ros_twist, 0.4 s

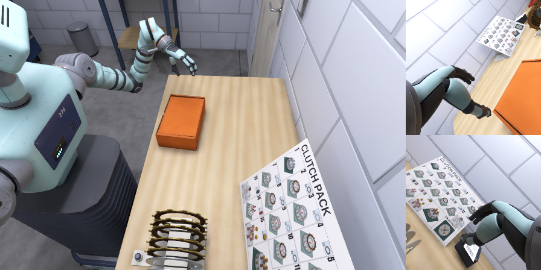R 529 -399 233, 44 12 -89, 86 22 45, 35, tips 13 16 105, 18 63 105, 3 63 105. L 416 352 213, 34 -17 -93, -83 42 -38, 69, tips 13 1 104, 17 -79 105, 4 -80 105. Base. Camera 549 -392 745, -6 63 -77, 100 8 -1

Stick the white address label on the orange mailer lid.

right_twist: {linear: {x: 0.165, y: -0.140, z: -0.018}, angular: {x: 0.00, y: 0.00, z: -0.41}}
right_gripper: {position: 0.035}
right_thumb: {thumb_x: 0.000, thumb_y: 0.000, thumb_z: 0.000}
right_index: {index_x: 0.000, index_y: 0.000, index_z: 0.000}
right_middle: {middle_x: 0.000, middle_y: 0.000, middle_z: 0.000}
left_twist: {linear: {x: 0.000, y: 0.000, z: 0.000}, angular: {x: 0.00, y: 0.00, z: 0.00}}
left_gripper: {position: 0.069}
left_thumb: {thumb_x: 0.000, thumb_y: 0.000, thumb_z: 0.000}
left_index: {index_x: 0.000, index_y: 0.000, index_z: 0.000}
left_middle: {middle_x: 0.000, middle_y: 0.000, middle_z: 0.000}
cmd_vel: {linear: {x: 0.000, y: 0.000}, angular: {z: 0.000}}
